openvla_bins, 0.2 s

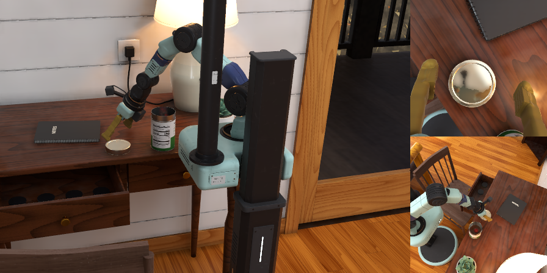R -278 -22 1841, -48 65 58, 48 -36 80, 100. Camera 991, 5 -90 -43

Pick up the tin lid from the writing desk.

128 134 131 129 128 129 255
